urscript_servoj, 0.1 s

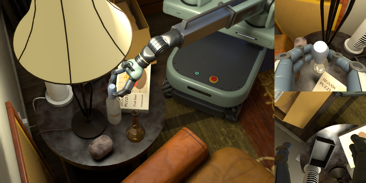R joints 27 115 172 -1 -115 -117, 521 -422 789, 0 0 -100, 0 100 0, 126, tips 0 -75 146, 12 74 147, -12 74 147. L joints -23 104 272 12 -51 76, 823 -211 806, 67 -45 -59, -56 -83 0, 28, tips 0 22 145, 12 -23 146, -12 -22 146. Torso joints 270. Camera 1704 341 2279, -51 -26 -82, -44 90 -1
servoj([0.4667, 2.0078, 0.172, -0.0128, -2.0086, -2.0449]) # right
rq_move(0) # right
set_thumb([0.000, -0.075, 0.146]) # right
set_index([0.012, 0.074, 0.147]) # right
set_middle([-0.012, 0.074, 0.147]) # right
servoj([-0.3988, 1.8108, 0.272, 0.2147, -0.8988, 1.3324]) # left
rq_move(199) # left
set_thumb([0.000, 0.022, 0.145]) # left
set_index([0.012, -0.023, 0.146]) # left
set_middle([-0.012, -0.022, 0.146]) # left
set_torso([0.270])

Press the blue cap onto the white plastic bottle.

servoj([0.4664, 2.0070, 0.173, -0.0130, -2.0083, -2.0446]) # right
servoj([-0.3990, 1.7956, 0.270, 0.2171, -0.8847, 1.3282]) # left
rq_move(229) # left
set_thumb([0.000, -0.002, 0.135]) # left
set_index([0.012, -0.003, 0.140]) # left
set_middle([-0.012, -0.003, 0.140]) # left
